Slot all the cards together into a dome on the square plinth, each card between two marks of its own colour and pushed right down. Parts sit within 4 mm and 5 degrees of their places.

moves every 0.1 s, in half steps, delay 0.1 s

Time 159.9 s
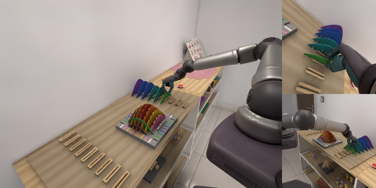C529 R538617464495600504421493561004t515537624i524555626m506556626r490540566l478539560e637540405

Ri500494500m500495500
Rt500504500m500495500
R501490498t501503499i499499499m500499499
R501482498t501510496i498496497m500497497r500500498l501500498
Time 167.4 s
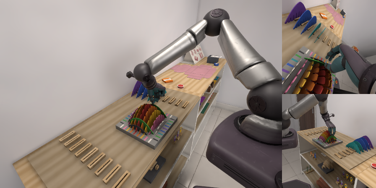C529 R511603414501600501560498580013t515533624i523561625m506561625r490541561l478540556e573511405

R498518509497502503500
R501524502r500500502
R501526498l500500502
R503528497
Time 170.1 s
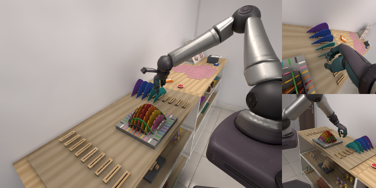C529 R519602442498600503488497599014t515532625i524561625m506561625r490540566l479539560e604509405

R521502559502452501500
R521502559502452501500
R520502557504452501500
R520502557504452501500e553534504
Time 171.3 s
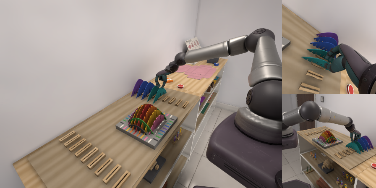C529 R528610470494600503421494561014t515532625i524561625m506561625r490540566l479539560e627533409

hold
hold
R499500498500500500500
hold
hold
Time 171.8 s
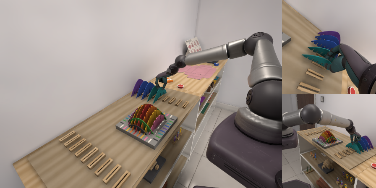C529 R528612470495600504421494561014t515532625i524561625m506561625r490540566l479539560e626534410

hold
hold
R499498496
Re502508501
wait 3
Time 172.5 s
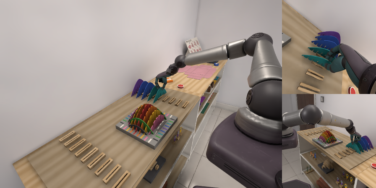C529 R528612469495600504421494561014t515532625i524561625m506561625r490540566l479539560e627535410

R501498496t500506500i500495500m500495500
hold
R499498496t500506500i500495500m500495500
Rt499506500i500494500m500495500
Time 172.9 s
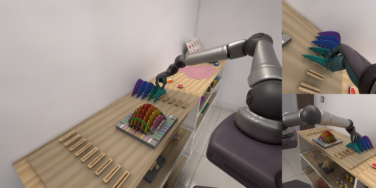C529 R527611469495600504421494561003t516538625i524556626m506556625r490540566l479539560e627535410

Rt499505500i500495500m500495500
R501496498i499495500m500495500
R501490498t501508497i499497498m500498498l500500499
R501480498t502515494i498495497m500496496r500500497l500500497
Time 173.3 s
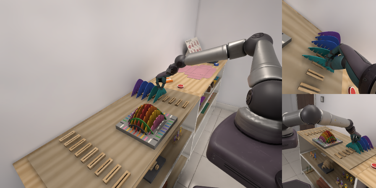C529 R528611469495600504421494561000t515539625i524553626m506554626r490540566l479539559e627535410

R499468498t503520491i498493496m500494495l501500497
R499460498502500501500t502518493r500500497
R499468498i498491496m499491496r500500497l501501497
hold
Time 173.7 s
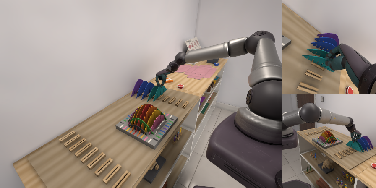C529 R527605469494600505421493561000t515541624i524554625m507554625r490540562l479539556e627532409

Ri498491497r500500497
Rr500500497l500500498
hold
Rr500501497l500500498
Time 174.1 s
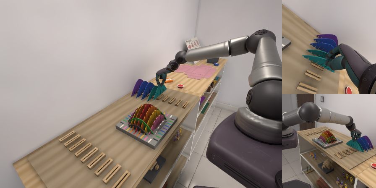C529 R527605469494600505421493561000t515541624i524554626m506554625r490540559l479540553e627532409

R498490492500494500500
R495472483500480500500
R488456466500468500500r499501499l500501499
R481444447500462500500e518524499
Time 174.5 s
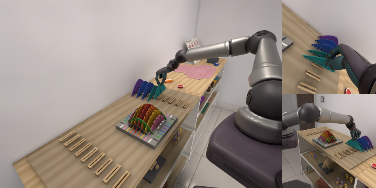C529 R526600466494600504414493551000t515541624i524553626m506554625r490541557l479540552e629534408

R472440429500458500500
R467440418500456500500r500502499l500501499
R465444412500454500500
R463448406500454500500e495512505
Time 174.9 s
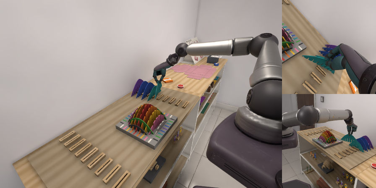C529 R521590452493600502404493526000t515541624i524553626m506554625r490543556l478542551e631535408

R463450406498452501500e492514508
R463454404498452501500e483516513
R461456405498452501500e479510514
R460458403500452500500e472514518
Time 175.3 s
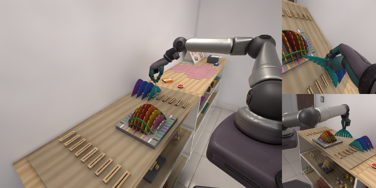C529 R514583436493600500400493498000t515541624i524553626m506554625r490543556l478542551e629538410

R462460403500450500500
R462464403500450500500
R462468401500452500500
R459470399500452500500
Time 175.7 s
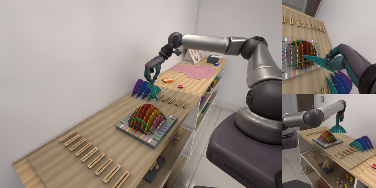C529 R508577421493600499404493472000t515541624i524553626m506554625r490543556l478542551e622539413

R459476399500452500500e442506522
R459480399500452500500e438512524
R461490399498454501500e434516523
R461502399498456499500e429512520
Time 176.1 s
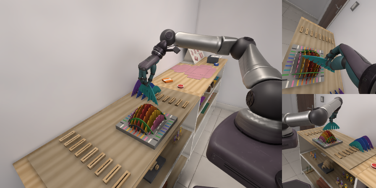C529 R500574402494600496418493444000t515541624i524553626m506554625r490543556l478542551e612540417

R466518408499456498500e431520519
R471534427500458500500
R480544452500462500500
R491546474500470500500t503517493m499492496
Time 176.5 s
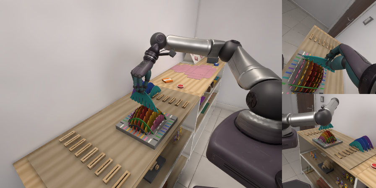C529 R495580390495600495434493425000t515541624i524553626m506554625r490543556l478542551e601544420

R497534488500480500500
R501518496
hold
hold
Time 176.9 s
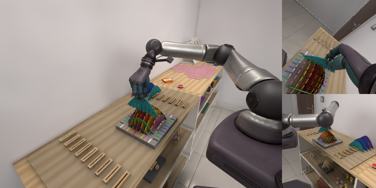C529 R495583389496600495439493421000t515541624i524554626m505554625r490543556l478542551e598547421

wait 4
R502500499
hold
hold
R499504498498498501500
R497510497498496499500
R497516497
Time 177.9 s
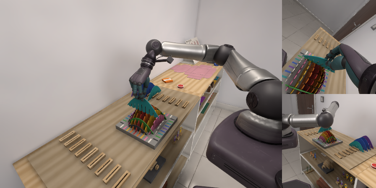C529 R495584389496600494439493421000t515541624i524554626m505554625r490543556l478542551e598548421

R499518498
R501524498
R502530499i497491496
R502534499e501522502
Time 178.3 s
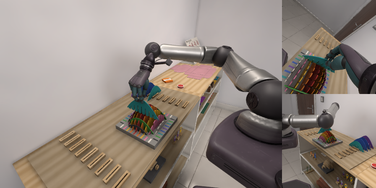C529 R494588389496600493440493420000t515541624i524554626m505554625r490543556l478542551e597550421

R502536499e501524502
R501538498e501524502
R501540498m500493497e502520501
R501540498e502522501
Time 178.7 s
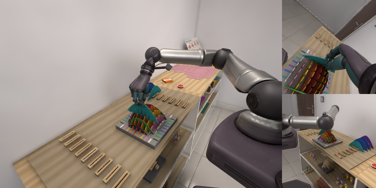C529 R494594389496600493440493420000t515541624i523553625m505554625r490543556l478542551e597553421

R502540499
R501532498
R502520499
hold
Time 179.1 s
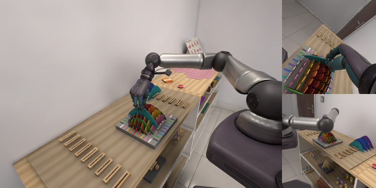C529 R494599389496600493440493420000t515541624i523553625m506554625r490543556l478542551e598556421

hold
R501504498
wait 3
R502500499t501509497i499495498m500497498
R502496499t500499500i500499500m500499500
R502490499t500498500i500502500m500502500
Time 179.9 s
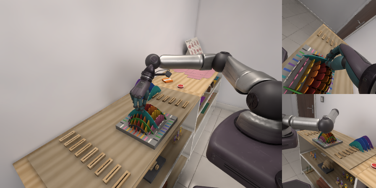C529 R494599389496600493440493420000t515541624i523554625m506554625r490543556l478542551e598556421

R501482498t500496500i500504500m500504500
R502472493502500499500t500493500i500507500m500507500r500499502l500499501
R503468487504500499500t500493500i500506500r500497503l501497503
R502476479507500496500t500496500m500503500r500499505l501498505
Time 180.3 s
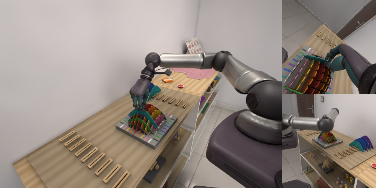C529 R494596389497600494440493420009t515535624i524559625m506559625r490542557l478541551e597553421

R501488475509500495500i500501500r500499503
R500500477509500495500r500500502l500500503
R501510483507500496500r500501504l500501503
R501518489r500500504l500500503e494508502
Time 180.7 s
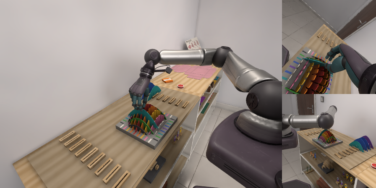C529 R494595385499600499440499420014t515533624i524561625m506561625r490541561l479539556e596548421

R503524495e494516502
R501528498
R501534498r500499501l501500501
R499536498r500499501
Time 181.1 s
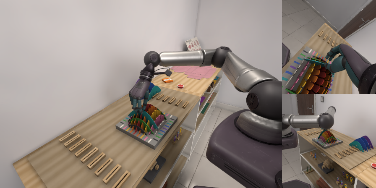C529 R495599384500600500440500420013t515533624i524561625m506561625r490541565l479539559e595550421

R499536498
R500528500t499499501r500500501
R502520499
hold
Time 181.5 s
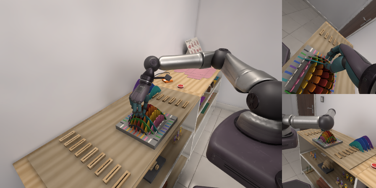C529 R494603384500600500440500420013t515533624i524561625m506561625r490540566l479539559e595552421

Rt499498501
R499514498t500497501
hold
hold
Rt500497501
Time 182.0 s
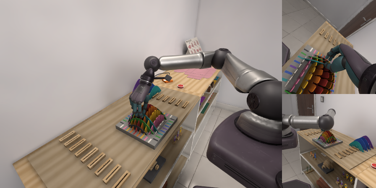C529 R494603384500600501440501420013t515533624i524561625m506561625r490540566l479539559e595552421

R502504499498502501500t500497501
R502484499498504501500
R506460513498514501500t500496501e520480497
R509436533499528502500t500498500e540468493
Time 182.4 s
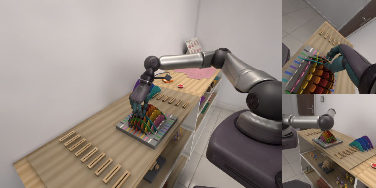C529 R494600385500600500437500422015t515531625i524561625m506561625r490540566l479539559e596550421

R519432559499538502500t500501499e553464489
R525444580499544502500e563468487
R527462596501546502500e567476486
R529476602501546502500t500501500
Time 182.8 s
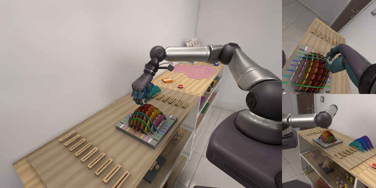C529 R498590400499600500418499442014t515532624i524561625m506561625r490540566l479539559e606545419

R529488604501546504500
R530496606501548502500
R530502608501548502500e550492484
R530504606501548502500e541490484
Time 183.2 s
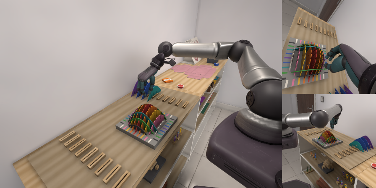C529 R503589418497600500405498468014t515533624i524561625m506561625r490540566l479539559e616542416

R530508606501548504500e536494486
R529512604501548504500e530492488
R529516604501550502500e524492489
R527518605501548502500
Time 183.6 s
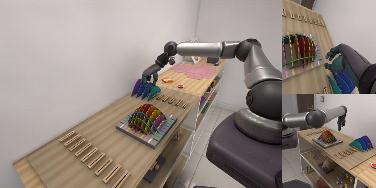C529 R508592437496600501400496497014t515533624i524561625m506561625r490540566l479539559e621541414

R529520604501548502500
R527522603501548502500
R529526602502548501500
R528528600503548503500e496490499
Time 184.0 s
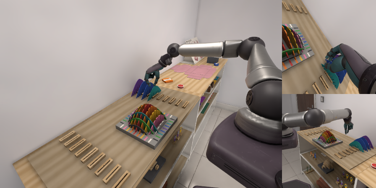C529 R513596455495600502403495525014t515533624i524561625m506561625r490540566l479539559e622538413

R528532600503548503500e492498502
R525538597501546504500
R522544587501544502500
R520550571501542502500
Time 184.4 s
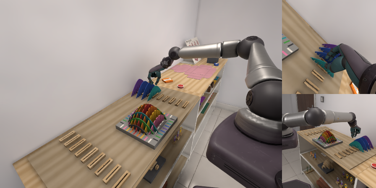C529 R516602470494600503412494548014t515533624i524561625m506561625r490540566l479539559e620538414

R513552548502534501500
R506548523
R502536506
R502520499500502500500
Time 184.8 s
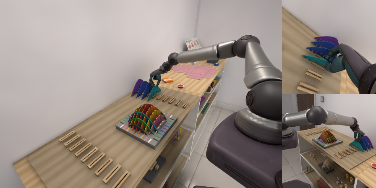C529 R518611477494600505421493560014t515533624i524561625m506561625r490540566l479539559e617537415

R501508498
hold
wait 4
R499498496
hold
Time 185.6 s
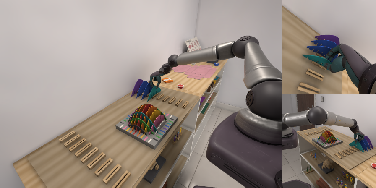C529 R518612477494600504421493560014t515533624i524561625m506561625r490540566l479539559e617538415

hold
hold
R499498498t500505500i500495500m500496500
R498498499e499506502
Rt500505500i500494500m500496500e499506502
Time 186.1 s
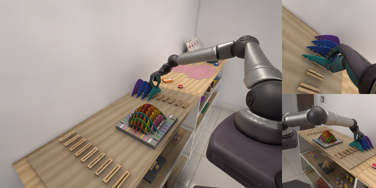C529 R518612476494600504421493560006t515536624i524557626m506558625r490540566l479539559e617538415

Rt500505500i500494500m500496500
Rt500504500i500494500m500496500
R501498498500502500500t500505500m500496500
R501490498t500500499i500499499m500495500
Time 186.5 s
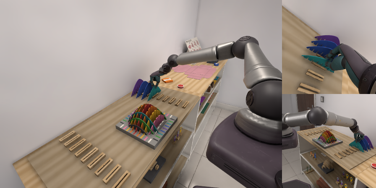C529 R518611477494600504421493561000t515538625i524553626m506554625r490540566l479539559e617538415

R501480498t500506498i499496498m500499499
R499468498t501513495i498493497m500497497r500500498l500500498
R499460498t502520493i498491497m500495496r500500497
R499468498t502519493i498490497l500500497
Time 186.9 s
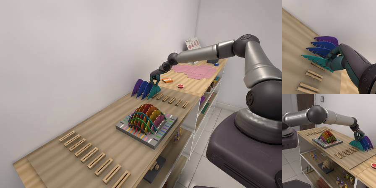C529 R518606476494600504421493561000t515540624i524553626m506554625r490540564l479539558e617536414

Rm499492496r500500497
Ri497490496r500500497l501501498
Rl501501498
R501498498r500500497l501501498
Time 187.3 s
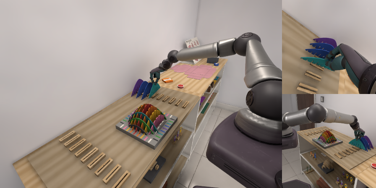C529 R518605477494600504421493561000t515540624i524552626m506554625r490540561l479540555e617535414

hold
R499494488500508500500t503517493r500500497l500500498e499486496
R496486472500522500500e487448485
R493476452502536499500r499501498l500500498e474410472
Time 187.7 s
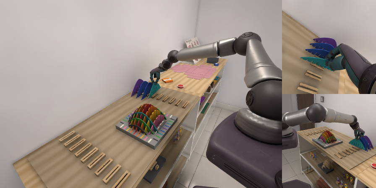C529 R518604475495600504424493565000t515540624i524552626m506554625r491540558l479540553e617532413

R490470436502544499500
R490466426502548501500
R489464424501548502500r500501499l500501499
R489464424501550502500e454424463
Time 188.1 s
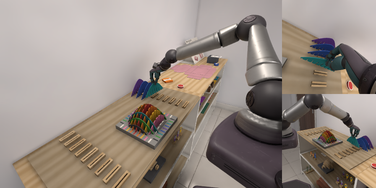C529 R516599464496600507444492582000t515540624i524552626m506554625r490541557l479541552e610513406

R489466424500550500500e456440469
R489466424500550500500r500501499
R489466424500550500500
R489466424501550502500
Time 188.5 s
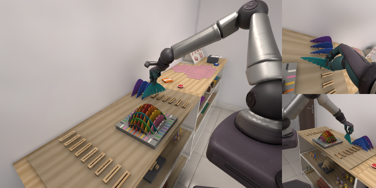C529 R514593451498600508471492595000t515540624i524552626m506554625r490542556l478542551e602503400

R489466422501548502500
R489468422500548500500e445470476
R489468422500548500500e444476478
R489470422500550500500e443482481
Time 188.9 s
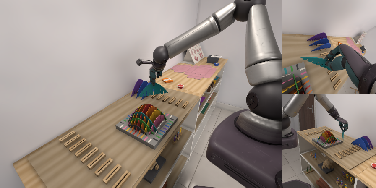C529 R512588438499600509499491600000t515540624i524552626m506554625r490542556l478542551e592497395

R489470422500550500500e441484481
R489470422500550500500e441488481
R489472422500548500500e441490483
R491476422500548500500e440494486
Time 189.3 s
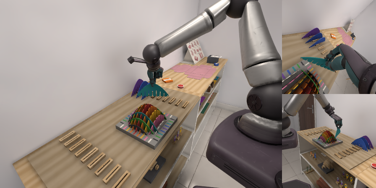C529 R510583423502600509532490594000t515540624i524552626m506554625r490542556l478542551e583494392

R490478420500548500500e440498488
R489484422500548500500
R489492424498548501500
R491504438498542501500
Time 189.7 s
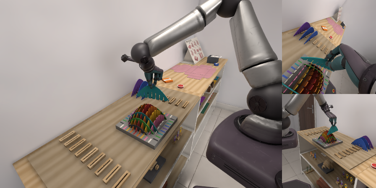C529 R508580411504600509555490583000t515540624i524552626m506554625r490542556l478542551e572494389

R496516457500536500500t504517493r500501500
R500520477499524498500
Re479506498
hold
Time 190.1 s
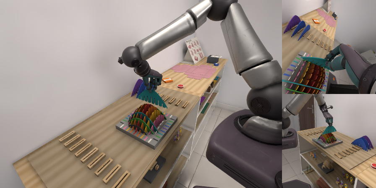C529 R507583405506600508568490573000t515540624i524552626m506554625r490543556l478542551e566496389

hold
hold
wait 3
R504500501501500502500
hold
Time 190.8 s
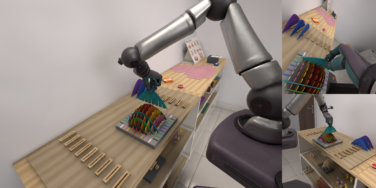C529 R507583405506600508568490573000t515540624i524552626m506554625r490543556l478542551e566495389

hold
hold
R505504503501498502500
R505510505501496504500
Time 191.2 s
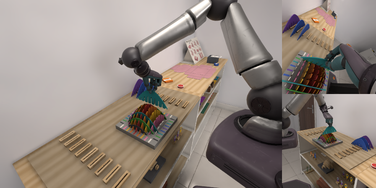C529 R507583406505600508568491573000t515540624i524552626m506554625r490543556l478542551e566495389

R505514505
R505518503
R504524501
R502530499
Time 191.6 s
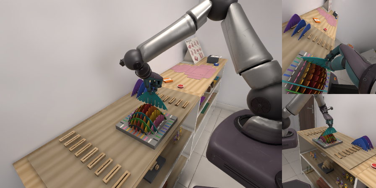C529 R508587406503600508567491574000t515540624i524552626m506554625r490543556l478542551e566496390

R502534499
R502536499e486522516
R504538499e486524518
R504540499
